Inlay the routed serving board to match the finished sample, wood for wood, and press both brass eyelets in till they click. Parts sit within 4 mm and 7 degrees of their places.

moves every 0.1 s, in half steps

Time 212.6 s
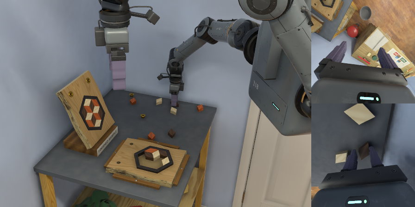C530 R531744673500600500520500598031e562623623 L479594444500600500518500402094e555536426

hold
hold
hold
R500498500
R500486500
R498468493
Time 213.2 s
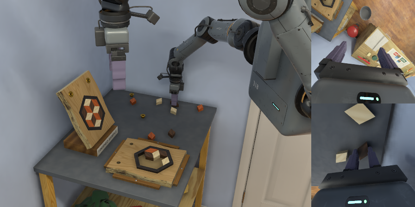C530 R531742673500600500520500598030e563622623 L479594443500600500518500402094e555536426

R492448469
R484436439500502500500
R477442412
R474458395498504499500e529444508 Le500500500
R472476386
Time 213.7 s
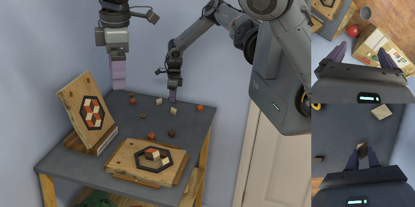C530 R527728655500600501522499598030e570602627 L479594444500600500518500402094e555536426

R469490383498504499500
R472498382
R470500381500504500500
R472500382500504500500
R470500381498504499500
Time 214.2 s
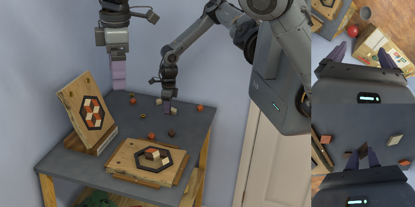C530 R519727623500600501525499597030e569602627 L479594444500600500518500402094e555536426

R469502383
R469502383500504500500
R471500383500504500500
R471500383
R472500382500504500500
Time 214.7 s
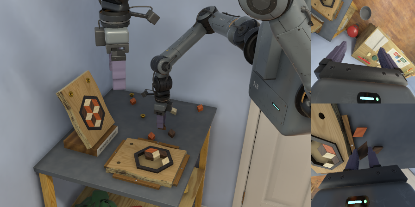C530 R511727590500600500528500596030e560613624 L479594444500600500518500402094e555536426

R470500381e440554468
R469500383500504500500
R469500383
R473502384501504498500
R472500388
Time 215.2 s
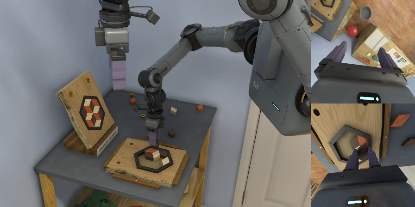C530 R503727558500600500532500595030e542629612 L479594444500600500518500402094e555536426

R476500404500502500500
R481500422500502500500e450520450
R488500447e460504464
R490500468e475498478
R498502487
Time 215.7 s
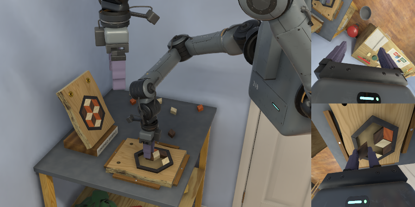C530 R498727539500600500533500594030e530634600 L479594444500600500518500402094e555536426

R499500496
hold
hold
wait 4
R493508504
R486516506
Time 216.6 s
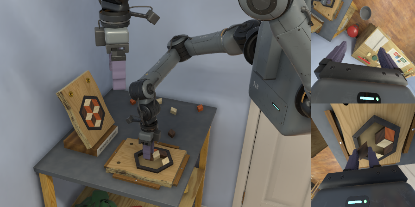C530 R497728539500600500533500594030e530635599 L479594444500600500518500402094e555536426

R483524510
R483530510
R486528506
R493524504
R497518503
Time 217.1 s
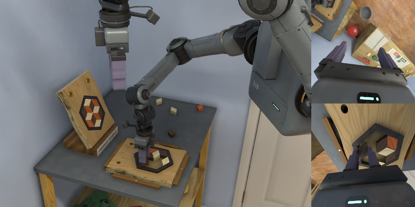C530 R493735541500600500533500594030e529637597 L479594444500600500518500402094e555536426

R499512502
R496510499
R497512497
R499512498
R499510498500500500510
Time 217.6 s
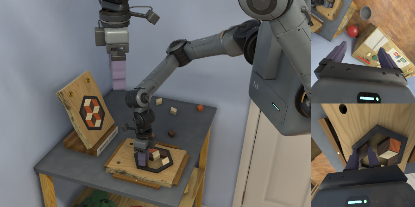C530 R493738540500600500533500594030e529639596 L479594444500600500518500402094e555536426

R499506498500500500504
hold
hold
hold
hold
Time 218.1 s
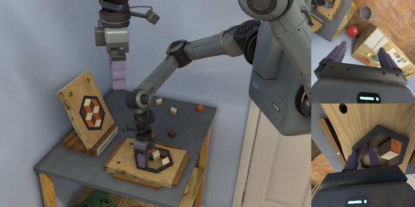C530 R493739540500600500533500594034e529639596 L479594444500600500518500402094e555536426

hold
hold
R503486505
R508474515500498500500
R523474544500490500500
R543482575500482500510
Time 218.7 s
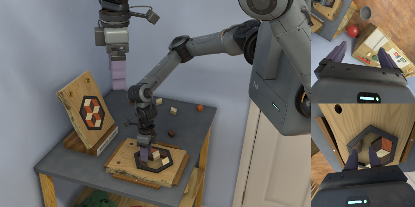C530 R496734547500600500528500596034e532636601 L479594443500600500518500402094e555536426

R556492595500478500500
R561498601500476500500
R562500603498476499500
R562500603498476499500
R562500603500476500500
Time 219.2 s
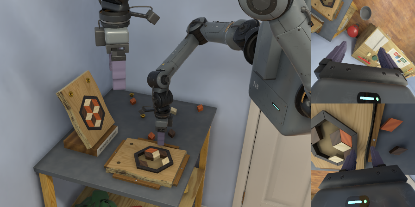C530 R513734575500600500505500600044e551622619 L479594444500600500518500402094e555536426

R562500603500476500500
R561500605500476500500
R561500605500476500500
R562500603500476500500
R562500603500476500500
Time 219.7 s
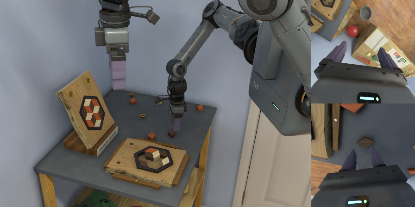C530 R530734604500600500482500598044e568606627 L479594444500600500518500402094e555536426

R562500603500474500500
R560500604500474500500
R561500605500476500500e532464503
R562500603500476500500
R562500603499476502500
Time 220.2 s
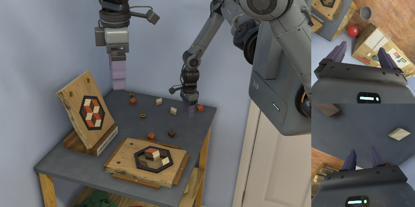C530 R547734632500600500459500591044e576595628 L479594444500600500518500402094e555536426

R562500603500476500500
R562500603500476500500
R557500598500478500500
R552502586500480500500
R540504570500484500500
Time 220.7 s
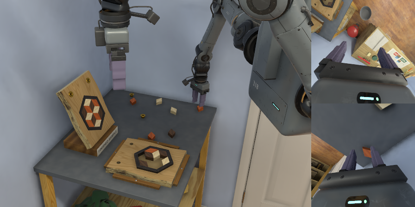C530 R563734658500600500441500581044e577595628 L479594444500600500518500402094e555536426

R527504545500488500500
R515504527
R507506512502498501500
hold
hold
hold
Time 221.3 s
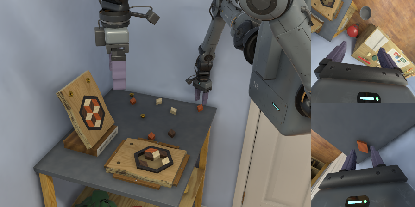C530 R566735664500600500438500578044e575597628 L479594444500600500518500402094e555536426

hold
R500512500
R500524500
R501532498
R500532500
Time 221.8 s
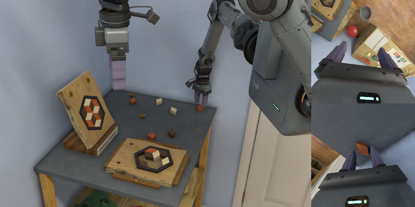C530 R566740664500600500438500578044e574601628 L479594444500600500518500402094e555536426

R500526500
R500518500500500500475
hold
R500502500
hold
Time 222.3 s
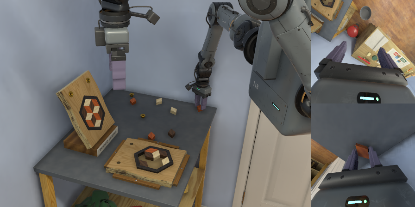C530 R566744664500600500438500578031e572606628 L479594444500600500518500402094e555536426

hold
hold
R500498500
R499486498
R496468493500502500500
R485448471500508500500
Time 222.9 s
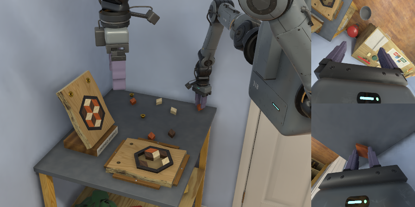C530 R565740663500600500438500579030e574602628 L479594444500600500518500402094e555536426

R475436441500514500500e537428500
R464442415500518500500
R458458401498522499500
R454478391498524499500
R453490389498524499500
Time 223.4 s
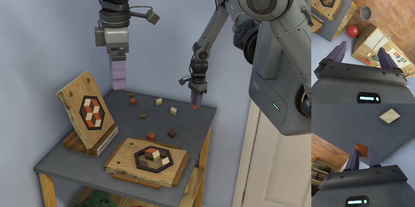C530 R555727640500600501454499589030e581587627 L479594444500600500518500402094e555536425

R451498386498526499500
R451500386500526500500
R453502387500524500500
R451502386500524500500
R451500388500526500500
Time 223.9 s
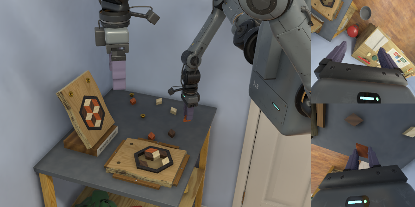C530 R542727608500600500476500597030e577593628 L479594444500600500518500402094e555536426

R451500388500526500500
R451500388500524500500
R451500386498524499500
R453500387500526500500
R453502389500526500500
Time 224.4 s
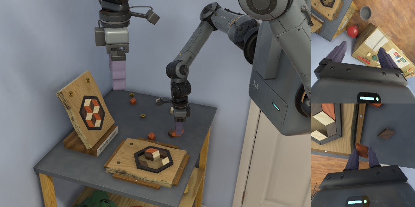C530 R529727577500600500500500600030e563611625 L479594444500600500518500402094e555536426

R451502386500526500500e420580458
R451500388501526498500e413574448
R451500388500524500500e412566437
R454500391500524500500e418562431
R460500407500522500500
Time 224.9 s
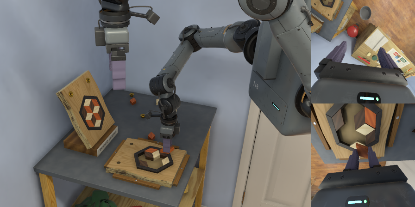C530 R516727547500600500523500597030e541630610 L479594444500600500518500402094e555536426

R468500424500518500500
R479500448500512500500
R488500469500506500500e474506474
R493500488e483494487
R497500495500502500500e489490495
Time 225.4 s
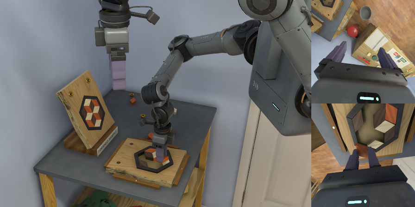C530 R511727534500600500533500594030e531635600 L479594444500600500518500402094e555536426

hold
hold
hold
hold
hold
R495508505
